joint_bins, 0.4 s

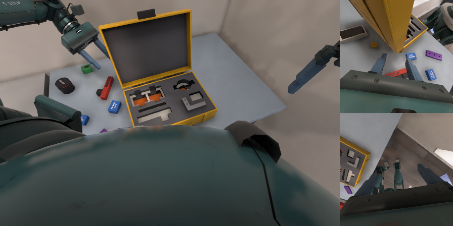R joints 112 50 -92 118 -70 97 -111, 374 -183 273, 0 0 -100, 0 -100 0, 110. L joints 105 79 -125 74 -36 87 -111, 392 429 140, -9 -73 -68, -99 11 1, 52. Torso joints 434. Base. Head 24 59. Camera 91 27 496, 47 21 -86, 41 -91 0

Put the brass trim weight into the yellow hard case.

128 128 128 128 128 128 128 255 88 52 136 52 143 156 78 121 128 128 128 128 128 128
